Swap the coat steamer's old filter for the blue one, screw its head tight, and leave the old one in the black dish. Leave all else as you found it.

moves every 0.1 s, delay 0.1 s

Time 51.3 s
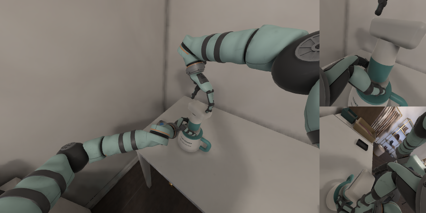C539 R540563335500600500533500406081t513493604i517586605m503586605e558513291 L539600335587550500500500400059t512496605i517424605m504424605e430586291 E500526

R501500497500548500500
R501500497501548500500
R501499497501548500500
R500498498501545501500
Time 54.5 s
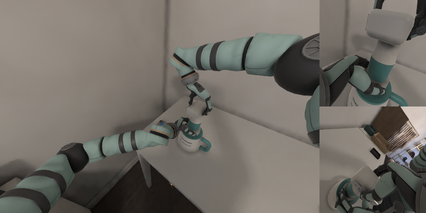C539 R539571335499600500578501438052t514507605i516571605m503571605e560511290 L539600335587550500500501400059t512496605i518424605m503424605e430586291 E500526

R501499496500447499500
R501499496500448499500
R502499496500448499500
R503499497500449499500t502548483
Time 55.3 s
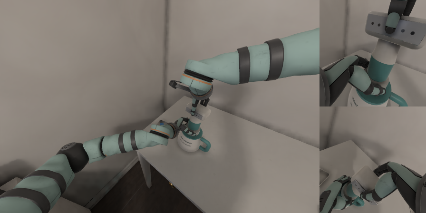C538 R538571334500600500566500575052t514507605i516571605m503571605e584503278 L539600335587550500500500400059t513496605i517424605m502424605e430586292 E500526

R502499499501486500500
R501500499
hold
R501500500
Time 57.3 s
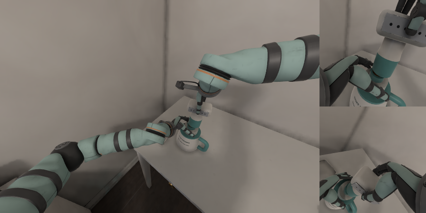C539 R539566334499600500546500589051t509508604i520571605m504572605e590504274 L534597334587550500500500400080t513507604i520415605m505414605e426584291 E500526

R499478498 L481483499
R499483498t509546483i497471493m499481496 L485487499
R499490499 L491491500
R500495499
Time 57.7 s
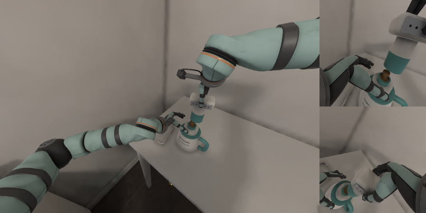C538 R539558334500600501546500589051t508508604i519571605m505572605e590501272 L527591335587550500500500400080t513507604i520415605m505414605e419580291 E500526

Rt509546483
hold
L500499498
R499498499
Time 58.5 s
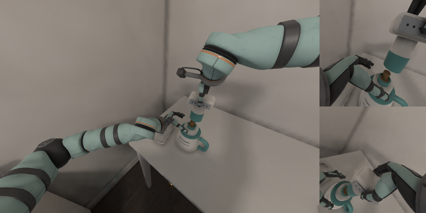C539 R539558334500600500546500589052t512507604i518571605m504572605e590500272 L527591334587550500500500400080t513507604i520415605m505414605e418579291 E500526

R502498498 Lt500499500i500501500m500501500
R512498494500501500500 L500496499501501504500t500494500i500506500m500507500
R525498489500502500500t507547483i499470493 L500493499502503508500t500488500i500512500m500512500
R538497485500503500500 L501489499503505512500t500488500i500511500m500512500e502468511
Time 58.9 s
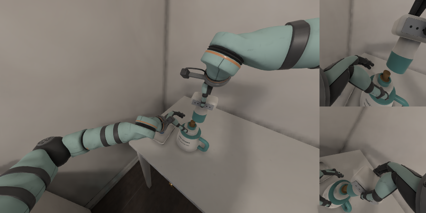C539 R543558332500600500547500588052t513507604i518571605m504571605e593500270 L527590334585553499498501400072t513503605i520419606m505418605e418578292 E500526

R545496481500504500500 L502487499504506515500t500489500i500511500m500512500e505461512
R548496480499504500500 L502486499504507516500t500489500i500511500m500512500
R548496480499504499500 L502486499504507517500t500494500i500503500m500503500
R547497480500505499500 L502488499504507517500t501480497i500509499m500508498
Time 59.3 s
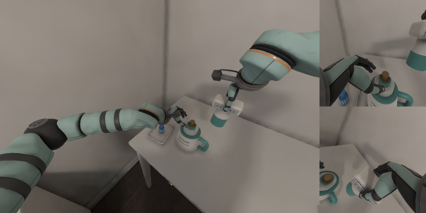C539 R562557325499600500552500586051t516507605i517571605m503570605e607504259 L527586334570571495488505401044t513489605i520433606m505433605e420563296 E500526

R547497481500505499500t501547483m500484496 L503489499504507516500t500498500i500503500m500503500
R548496481499504499500 L505491500504507516500t500493499i500506499m500506499
R548496480499504500500e526532470 L507493500504507517500t499505501i500499500m500500501
R548497480500504499500 L509495500504507517500
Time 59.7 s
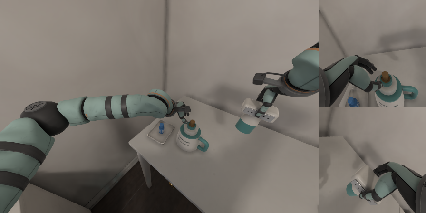C539 R584556317499600500557500582051t515507604i517571605m503571605e621513244 L529583335550587494476507403030t513481604i520438605m505438604e426549299 E500526

R548496480500504499500 L510496499504507516500
R547496480500505499500 L510497499504506516500t500502500
R546496481500505499500 L510498500504506516500
R539496484499504499500 L511498500504507516500
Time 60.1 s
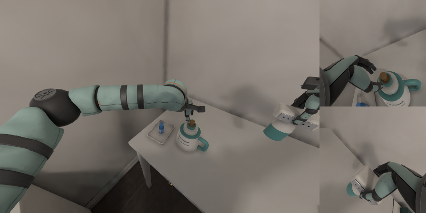C539 R605556308499600501562500578051t515507604i517571605m503571605e629528229 L532582335525597495464505407035t512484605i520436605m505437605e437541300 E500526

R530496487499503499500 L511498500504507516500
R516497492 L509499499504506513500
Rt502547483 L506499499503504510500
L502498500502502506500
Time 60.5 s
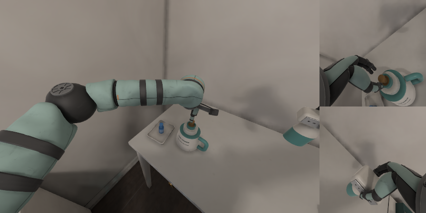C539 R616555304500600500565500576051t515507604i517571605m503571605e630535222 L536582335503600499455500411036t512485605i520436605m505437605e449536299 E500526

R498497499 L500498499
hold
hold
hold
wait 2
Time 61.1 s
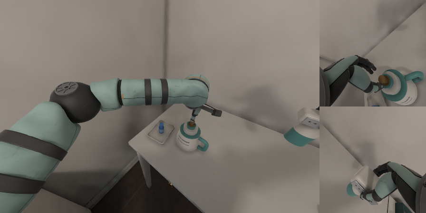C539 R616555304500600500565500576051t513507604i517571605m503571605e631535222 L537582336500600500454500411036t512485605i520436605m505437605e453535298 E500526

L498498499
hold
hold
hold
L499506499
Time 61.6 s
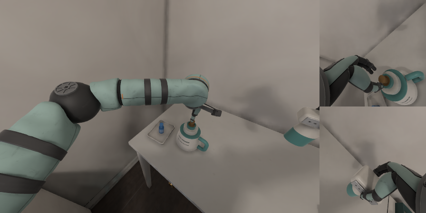C539 R616555304500600500565500576051t513507604i517571605m503571605e631535221 L537582336500600500454500411036t512485605i520436605m505437605e453535298 E500526

L499514499
Rt502547483 L499516499
L499512499
L499506498
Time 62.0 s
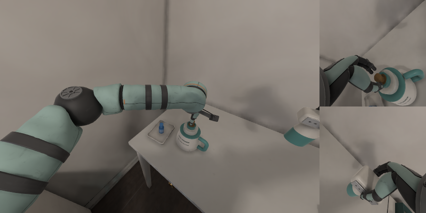C539 R616555304500600500565500576051t512507604i517571605m503571605e631535221 L537588336500600500454500411036t512485605i520436605m505437605e453538298 E500526

hold
hold
hold
L498498499500499499500t500494500i500505500m500505500
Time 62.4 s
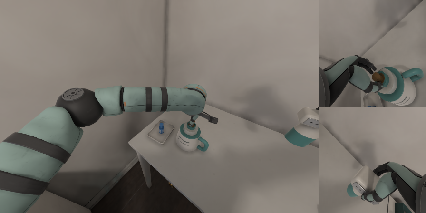C539 R616555304500600500565500576051t510508604i518571605m503572605e631535222 L537589336500600500454500411036t512485605i520436605m505437605e453540299 E500526

L498498499500498499500t500488500i500511500m500511500
Rt507546483m501482496 L499498499500498500500t500488500i500511500m500512500
Li500509500m500508500
Lt501496499i500500499m500501499
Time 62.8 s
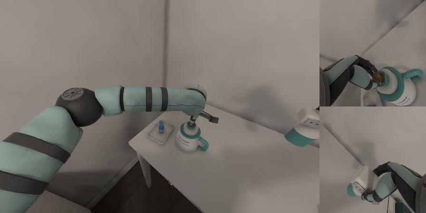C539 R616555304500600500565500576052t510508604i518571605m504572605e631535221 L537589336500600500456500410017t512476605i520446605m505447606e453539299 E500526

Lt502489496i499502498m500503497
Lt502482493i499505497m500506496
Li499506498
L499496499t502483494i499508498m500508497
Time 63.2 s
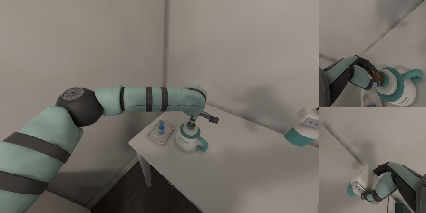C539 R616555304500600500565500576052t511508604i518571605m504572605e631535222 L537589336500600500456500410015t512474604i520446604m505447604e453539299 E500526

L499494499
L500490499
Rt507547483 L499486499
L499484498
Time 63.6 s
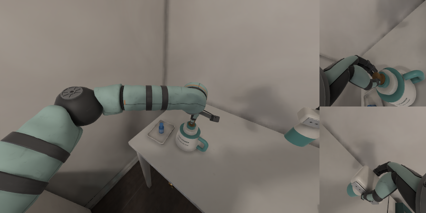C539 R616555304500600500565500576052t511508604i518571605m504572605e631535221 L537588335500600500456500410015t512474604i520446605m505447605e453538298 E500526

L499484498
L499486498
hold
hold
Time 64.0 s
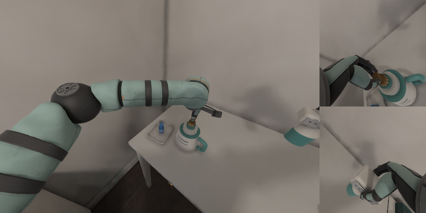C539 R616555304500600500565500576052t513507604i518571605m504571605e631535221 L537583335500600500456500410015t512474604i520446605m505447605e453536298 E500526

L498496499
Lt503485495i499507498
L498493499t502487496i499506498m499507497
L497487499t502488497m499506498
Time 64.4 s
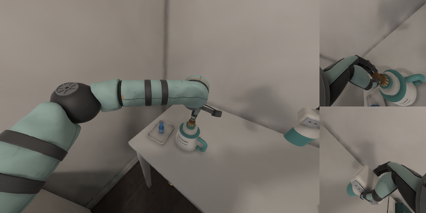C539 R616555304500600500565500576052t513507604i518571605m504571605e631535221 L537583336500600500456500410015t513474604i520446605m505447605e453536298 E500526

L497478499t502489497i499505499
L497472496t501490497m500505498
L491482485500501500500t500495498i500502500m500502499e491487498
L486492474500502500500t499498500e484488499
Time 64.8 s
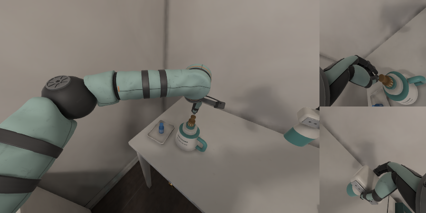C538 R616555304500600500565500576052t513507604i518571605m504571605e631535222 L536574335500600500456500410000t514464601i519451604m505452603e452532297 E500526

L484495473500502500500t499506503i501500501m501499502e483490499
L486498477t499507503i501497501m501497502
L492499486t500501501i500500501m500500501
Lt500504501i500499501m500498501
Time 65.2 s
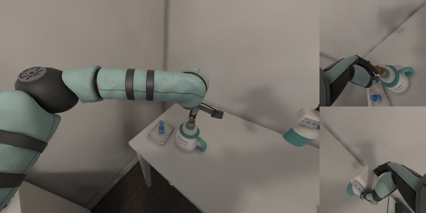C538 R616556304500600500565500576052t513507604i518571605m504571605e631535222 L530574325500600501454501411005t513468603i520450605m505451604e444527297 E500526

Lt500498500m500501500
L499499499500501500500t500503501i500501500m500500501
Lt500499500m500501500
L499498499500500500500t500502501
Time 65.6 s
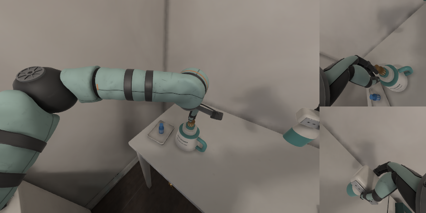C538 R616556304500600500565500576052t513507604i518571605m504571605e631535222 L530574324500600500453500412005t513468604i520451605m505451605e444527297 E500526

hold
hold
L505502510t500506500i500495500m500495500
L512505522t500511500i500489500m500489500
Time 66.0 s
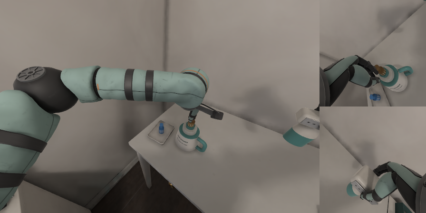C538 R616556304500600500565500576052t513507604i518571605m504571605e631535222 L531574325500600500453500412006t513470605i520451605m505451605e444527297 E500526

L514506526t500514499i500486500m500486500
L513505524t500511500
L507502514
L501500503
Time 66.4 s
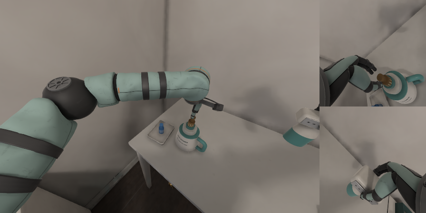C538 R616556304500600500565500576052t513507604i518571605m504571605e630535221 L536577336500600500453499412033t513483604i520438605m505438605e452532297 E500526

hold
hold
L499505499
L499511500
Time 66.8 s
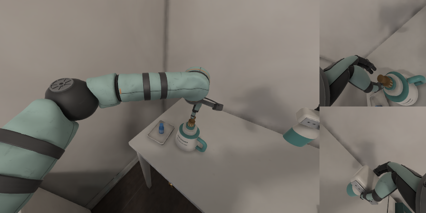C538 R616556304500600500565500576052t513507604i518571605m504571605e631535222 L537577336500600500453500412036t513485605i520437605m505437605e452533298 E500526

L499512500
L499510499
L499505498
hold
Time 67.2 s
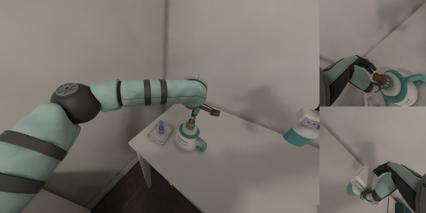C538 R616556304500600500565500576052t513507604i518571605m504571605e631535222 L537583336500600500453500412036t513485605i520437605m505437605e452536298 E500526

hold
hold
L498499499500499500500t500493500i500505500m500505500
L498500499500498500500t500488500i500511500m500511500
L499499499t500487500i500511500m500511500
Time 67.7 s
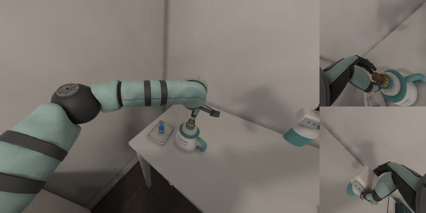C538 R616556304500600500565500576052t513507604i518571605m504571605e631535222 L537583336500600500454500411031t513482605i520439605m505439605e452536298 E500526

Lt500492500i500509500m500508500
Lt500496498i500500499m500500499
Lt501489496i499502498m500502498
Lt502482493i499505497m500505496
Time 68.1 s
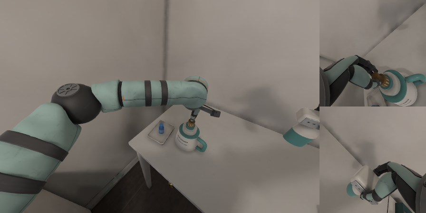C538 R616556304500600500565500576052t513507604i518571605m504571605e631535222 L537584337500600500455500411018t512476605i520446605m505446605e453536298 E500526

L499498499501500499500i499507498m500506497
L497497498502500497500i499508498m500508497
L495496498503500495500i499509498
L496494498502500496500t502485495
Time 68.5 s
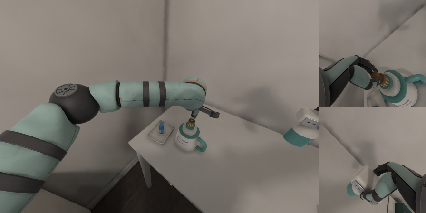C538 R616556304500600500565500576052t513507604i518571605m504571605e631535222 L536584336503600502455503411015t513473604i520445605m506446604e451537298 E500526

L498491498m499508497
L499488498
L499486498
L499482498t502483494i498509497m500508497
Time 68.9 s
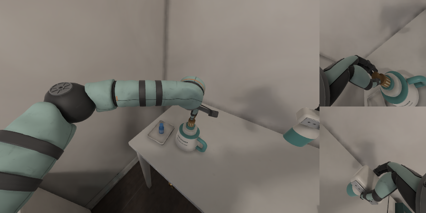C538 R616556304500600500565500576052t513507604i518571605m504571605e631535221 L536581336505600503455505411015t513473604i520446605m505446604e449536298 E500526

L499481498
L498485498
L498489499
hold
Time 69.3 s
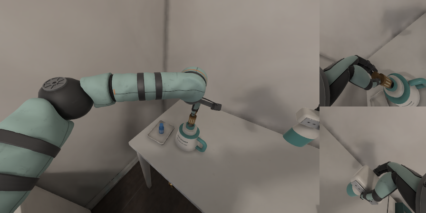C538 R616556304500600500565500576052t513507604i518571605m504571605e631535222 L536575336505600503455505411015t513473604i520446605m505447604e449533298 E500526

hold
hold
L499499498
L498499497t501484495
L494497488500500501500t501486496i499508498m500506498
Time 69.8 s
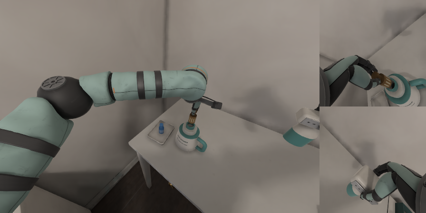C538 R616556304500600500565500576052t513507604i518571605m504571605e631535222 L536574336505600503455505411015t513473604i520446605m505447604e449532298 E500526

L489496478499501503500t501488496
L485496474498501503500i499507498m500505498
L486497474497501503500t501489497i499506498
L491498483
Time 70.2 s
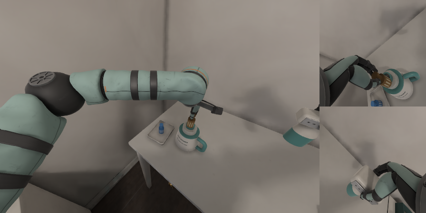C538 R616556304500600500565500576052t513507604i518571605m504571605e631535222 L532574329502600502454503411015t513474604i520446605m506446605e445529297 E500526

Lt501490497
Lm499504499
hold
Li499505499
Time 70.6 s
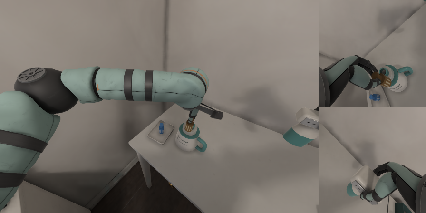C538 R616556304500600500565500576052t513507604i518571605m504571605e631535222 L530574325500600500453500412016t513474604i520446605m505447604e444528297 E500526

B498496493
B494489481
B490482469
B487475457
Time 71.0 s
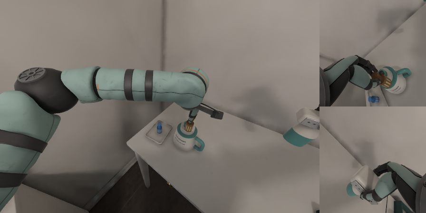C539 R616555304501600500565500576052t513507604i518571605m504571605e633535220 L531574324501600500453500412016t513474604i520446605m505446605e446527296 E500526

B483469447
B480465438
B478462432
B476459428
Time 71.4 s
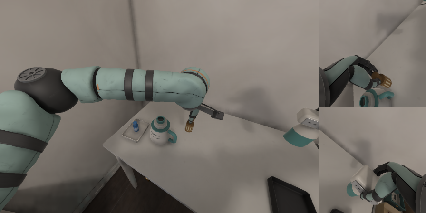C539 R616556304500600500565500576052t513507604i518571605m504571605e631536221 L530574324500600500453500412016t513474604i520446605m505446605e444527296 E500526

B475458426
B476459427
B477461430
B479464435
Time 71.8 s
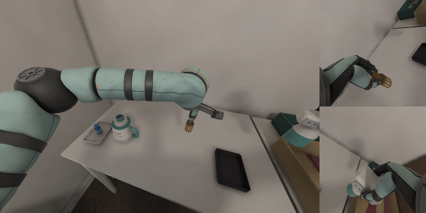C538 R616556304500600500565500576052t513507604i518571605m504571605e630536221 L530574324500600500453500412016t513474604i520446605m505446605e443527297 E500526

B482468443
Lt501491498i499506498 B485473453
B489479464
B493487477
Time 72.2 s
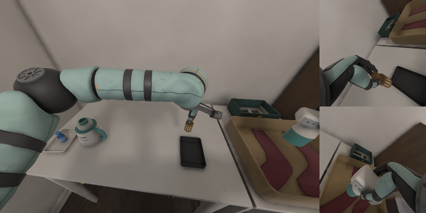C538 R615556305500600500565500576052t513507604i518571605m504571605e630535222 L529574325500600500453500412016t513474604i520446605m505446605e442528297 E500526

B497494489
hold
hold
hold
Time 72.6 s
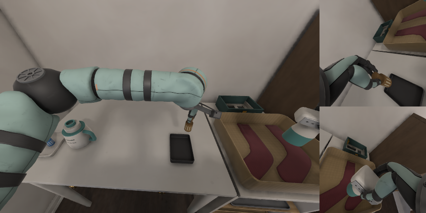C538 R615556305500600500565500576052t513507604i518571605m504571605e630535223 L529574325500600500453500412016t513475604i520446605m505447605e442528297 E500526

hold
hold
hold
hold
